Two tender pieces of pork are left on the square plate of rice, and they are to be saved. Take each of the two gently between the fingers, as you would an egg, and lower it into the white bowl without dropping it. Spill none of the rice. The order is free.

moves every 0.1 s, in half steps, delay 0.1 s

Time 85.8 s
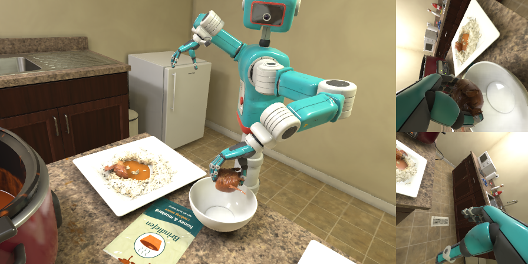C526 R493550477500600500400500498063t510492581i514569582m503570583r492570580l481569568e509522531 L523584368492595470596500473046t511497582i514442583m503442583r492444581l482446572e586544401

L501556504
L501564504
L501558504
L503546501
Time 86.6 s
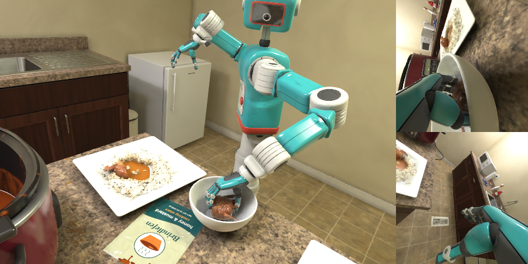C526 R493550477500600500400500498063t510492581i514569582m503570583r492570580l481569568e509522531 L523603368492595470596500473046t511497582i514442583m503442583r492444581l482446572e583549400

Lt499505500i500494500m500494500r500492500l499490498
Lt499504500r500492499l500493498
Lt500503500i500496500l500496498
Li500499500r500498500
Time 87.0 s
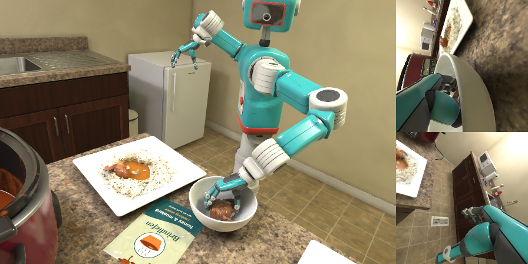C526 R493550477500600500400500498063t510492581i514569582m503570583r492570580l481569568e509522531 L523604368492595470596500473055t510502582i514436583m503436583r492437581l482437571e583550400

hold
hold
hold
hold
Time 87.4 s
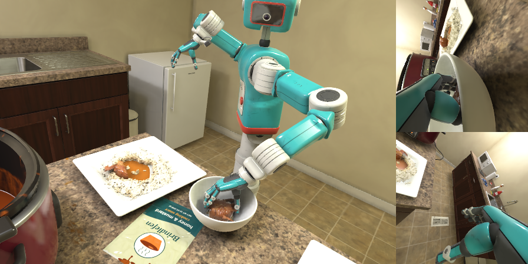C526 R493550477500600500400500498063t510492581i514569582m503570583r492570580l481569568e509522531 L523604368492595470596500473058t510503582i514436583m503436583r492434580l482437571e583550400

hold
L501498502
hold
hold
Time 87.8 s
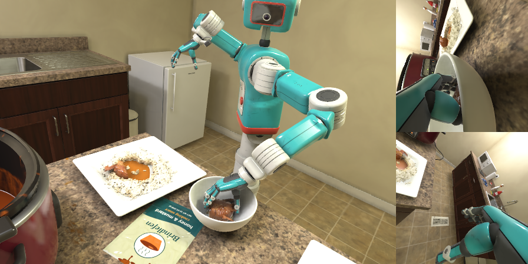C526 R493550477500600500400500498063t510492581i514569582m503570583r492570580l481569568e509522531 L523604368492595470596500473058t510503582i514436583m503436583r492434581l482437570e582550400

hold
L503478503t500502500i500497500m500497500r500498500l500497498
L505454502
L503430503
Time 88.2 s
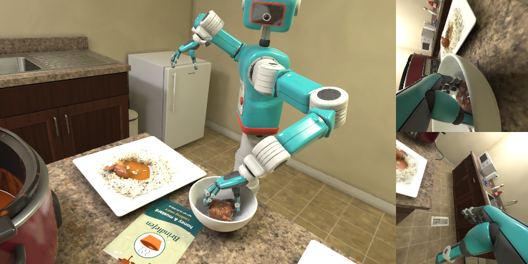C526 R493550477500600500400500498063t510492581i514569582m503570583r492570580l481569568e509522531 L523601368492595470596500473061t510505582i514434583m503434583r492433581l482436570e583549400

L496414508500498500500t500501500
L472420517503488501500l499497499
L446440526507476502500
L425468534511470502500
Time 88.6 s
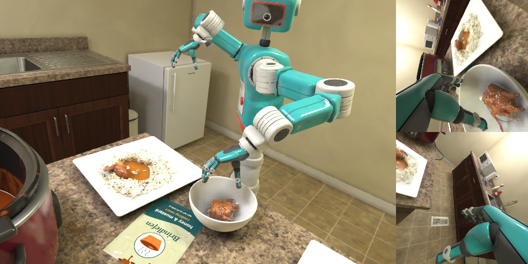C526 R493550477500600500400500498063t510492581i514569582m503570583r492570580l481569568e509522531 L519585370493596471598501479063t510506582i514433583m503433583r492433581l482434569e584543401

L418490538512466504500
L417500541512464504500
L417500541512464504500
L418500538512464504500
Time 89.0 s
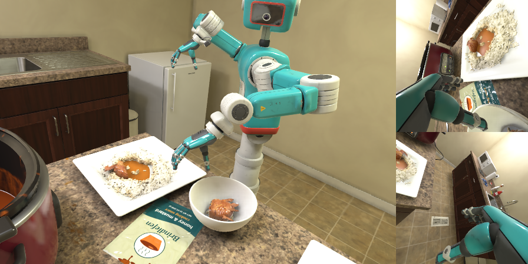C526 R493550477500600500400500498063t510492581i514569582m503570583r492570580l481569568e509522531 L501583378498598478600503504063t510506582i514433583m503433583r492433581l481433568e573540397

L418502538514462503500t500499500i500501500r500501500l500501501
L418504538514462503500t500496501m500501500
L418506538511464502500t500497500i500502500m500503500r500503500l500503501
L418510538511464502500t500496501m500501500
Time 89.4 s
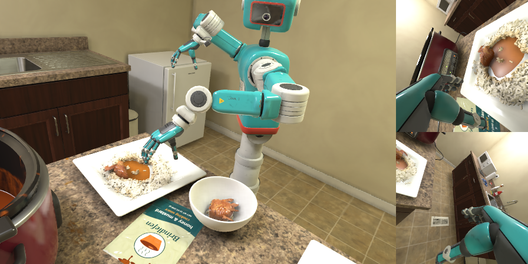C526 R493550477500600500400500498063t510492581i514569582m503570583r492570580l481569568e509522531 L483584386500599488595503531060t510504582i514434583m503433583r492433581l481434569e556546395

L418512538512464504500r500504500l500503501
L422514537510466505500t500499500m500501500e403522537
L428512535510468503500t500498500i500501500m500501500r500503500
L446508528507476502500t500499499i500504500m500504500
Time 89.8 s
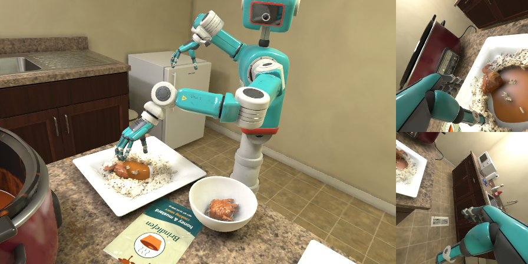C526 R493550477500600500400500498063t510492581i514569582m503570583r492570580l481569568e509522531 L465587393501600496584502555056t510501583i514435583m503435583r492438581l482439571e536553400

L467506520505484502500t500501500i500501500m500501500
L485502512t500499500i500501500m500501500
hold
L503498503500500500500t500497500i500502500m500501500
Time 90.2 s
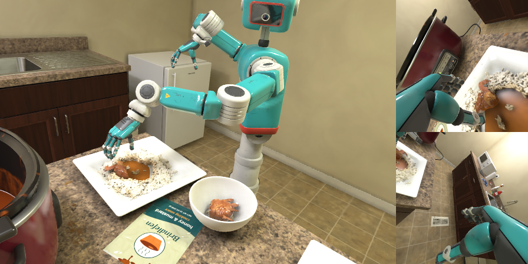C526 R493550477500600500400500498063t510492581i514569582m503570583r492570580l481569568e509522531 L457588397500600500578500563053t510500583i514437583m503437583r492439581l482439571e527555406

hold
hold
L505512502
L505528502500498500500t500502500i500499500
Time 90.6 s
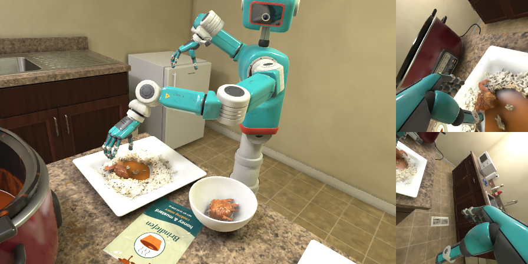C526 R493550477500600500400500498063t510492581i514569582m503570583r492570580l481569568e509522531 L457589397500600500578500563049t510498583i514439583m503437583r492439581l482439571e526555407

L504540501t500499500i500501500m500501500l500499500
L504544501500498500500t500499500
L503540503
L503532503
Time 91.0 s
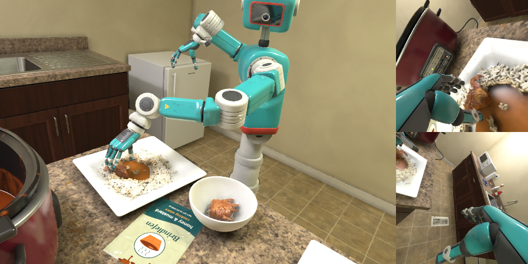C526 R493550477500600500400500498063t510492581i514569582m503570583r492570580l481569568e509522531 L458598396500600500577500564048t510497583i514440583m503438583r492439581l482438571e526558407

L503526503t500503500i500499500
L505520502t500499500i500501500m500501500
L503510503t500499500
L503502503r500505500l500502501
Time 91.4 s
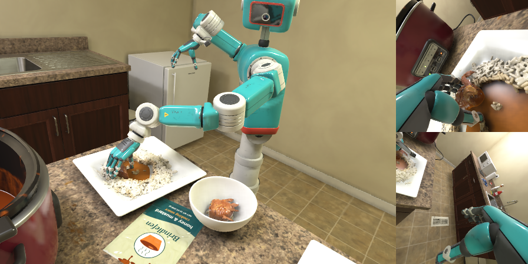C526 R493550477500600500400500498063t510492581i514569582m503570583r492570580l481569568e509522531 L458603396500600500577500564050t510499583i514440583m503438583r492439581l482438571e526560408

Ll500505501
Lt500498500i500505500m500506500l500504501
Lt500492500i500511500m500512500r500512500l500513500
Li500511500m500512500
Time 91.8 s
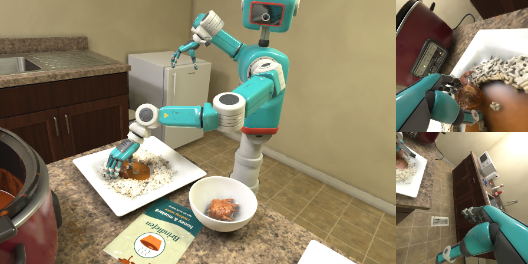C526 R493550477500600500400500498063t510492581i514569582m503570583r492570580l481569568e509522531 L458604396500600500577500564046t510496583i514442583m503440583r492443581l482442572e526560408

Lt500492500r500505500l500504500
Lt500492499i500505499m500506499r500503499l500502500
Lt500499499i500505499m500503499r500506500l500506500
Lt500498499i500506499m500504499r500509500l500509500
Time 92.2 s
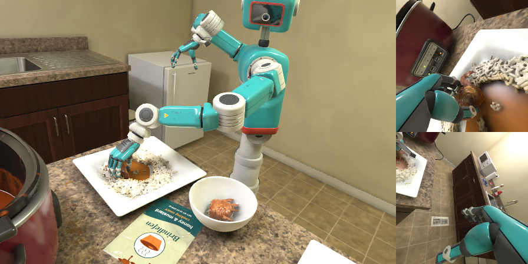C526 R493550477500600500400500498063t510492581i514569582m503570583r492570580l481569568e509522531 L458603396500600500577500564026t510488583i514452583m503452583r492453580l482452572e526560408

hold
hold
hold
L506496504m500501500
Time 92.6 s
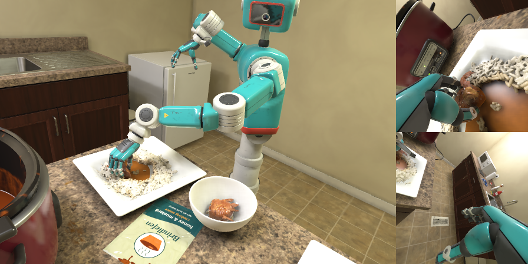C526 R493550477500600500400500498063t510492581i514569582m503570583r492570580l481569568e509522531 L458604396500600500577500564025t510490582i514454583m503455582r491460581l482459572e526560408

L503486503
L503472503
L505462502i500503500
L509456501t500496500
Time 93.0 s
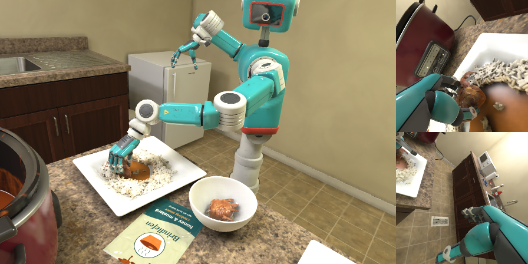C526 R493550477500600500400500498063t510492581i514569582m503570583r492570580l481569568e509522531 L458601396500600500577500564025t510490582i514455583m503455582r492460581l482460572e526559408

L513452500m500501500
L514452497i500504499r500502499l500501500
L514460497t500495499m500502500
L513472500
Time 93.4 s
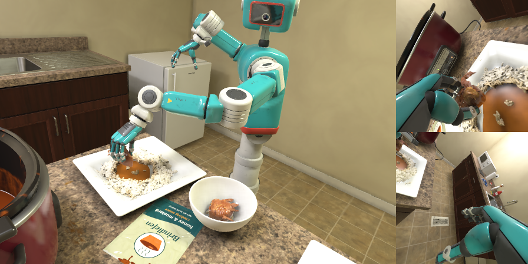C526 R493550477500600500400500498063t510492581i514569582m503570583r492570580l481569568e509522531 L459590395500600500577500564024t510490582i514455583m503456582r491460581l482460572e528556406

L509486501
L505494502
hold
hold
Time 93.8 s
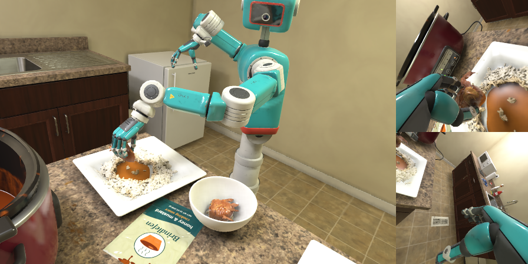C526 R493550477500600500400500498063t510492581i514569582m503570583r492570580l481569568e509522531 L460588395500600500577500564024t510490582i514456583m503456583r491461580l482461572e529555405

hold
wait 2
L517492494500492500500
L534488483500484500500
L553482470500476500500
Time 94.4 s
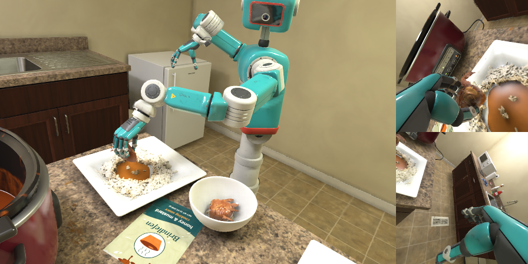C526 R493550477500600500400500498063t510492581i514569582m503570583r492570580l481569568e509522531 L462587394500600500574500567023t510489582i514456583m503456583r491461580l482461572e530555404

L567478463500470500500
L572478459500464500500
L574480458500462500500
L570484460500464500500
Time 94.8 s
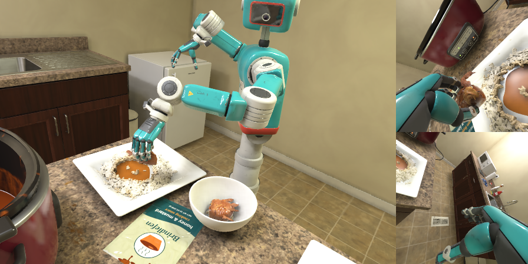C526 R493550477500600500400500498063t510492581i514569582m503570583r492570580l481569568e509522531 L474584386500600500559500581023t510489582i514456583m503456583r491461580l482461572e540552399

L569490460500464500500
L567494463500464500500
L567498463500464500500
L565500463499464498500
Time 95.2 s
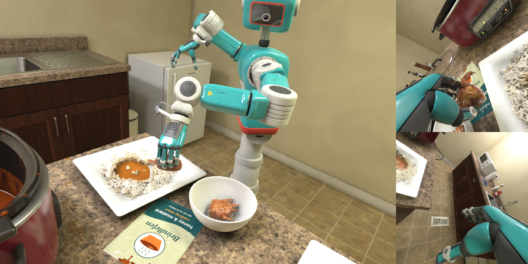C526 R493550477500600500400500498063t510492581i514569582m503570583r492570580l481569568e509522531 L490582376500600500532500595023t510489582i514456583m503456583r491461580l482461572e550549396

L564502464499462498500
L564504464500462500500
L562502465500464500500
L560502465500466500500
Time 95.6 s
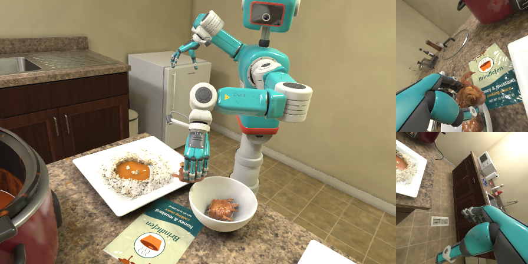C526 R493550477500600500400500498063t510492581i514569582m503570583r492570580l481569568e509522531 L504583368500600501505499600023t510489582i514456583m503456583r491461580l482461572e558546395

L555502469500468500500
L543502478500476500500
L529500485498484501500
L515498495498492501500
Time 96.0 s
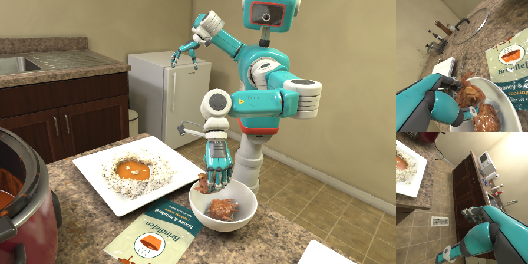C526 R493550477500600500400500498063t510492581i514569582m503570583r492570580l481569568e509522531 L514583361500600500484500599023t510489582i514456583m503456583r491461580l482461572e563543395

L506498500
hold
hold
hold
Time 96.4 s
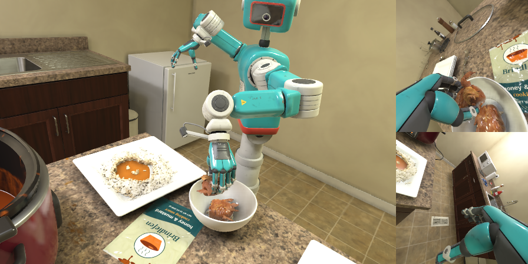C526 R493550477500600500400500498063t510492581i514569582m503570583r492570580l481569568e509522531 L515583360500600500482500598023t510489582i514456583m503456583r491461580l482461572e563543395

hold
hold
L501516502
L499534503502500499500
L501548502
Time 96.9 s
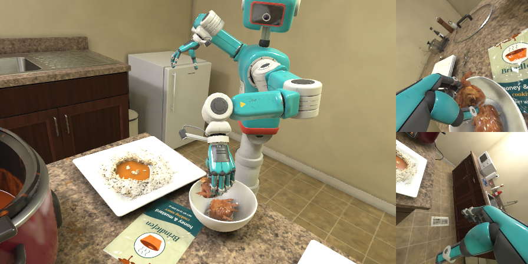C526 R493550477500600500400500498063t510492581i514569582m503570583r492570580l481569568e509522531 L514586360500600500482500598023t510489582i514456583m503456583r491461580l482461572e563543395

L503556501
L503550503
L503538503
L503526503
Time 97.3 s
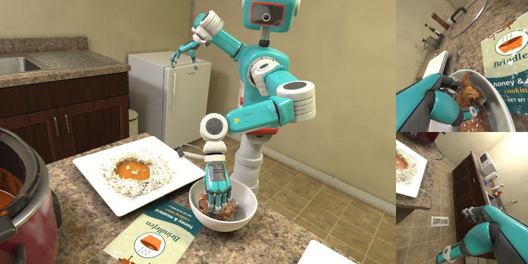C526 R493550477500600500400500498063t510492581i514569582m503570583r492570580l481569568e509522531 L514597360500600501482499598023t510489582i514456583m503456583r491461580l482461572e561545395

L501520504
L503512503t499497500i499500500m500498500r500497501l500497500
Lt499500500i500495500m500493500r500491501l499490501
Lt499502500i500491500m500490500r500486500l500488500
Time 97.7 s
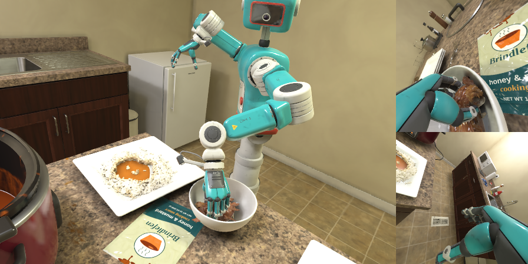C526 R493550477500600500400500498063t510492581i514569582m503570583r492570580l481569568e509522531 L514601360500600501482499598025t511490582i514455583m503455583r491459581l481459572e559546395

Lt499503500i500492500l501488499
Ll501492499
Lt500501500i500498500
hold
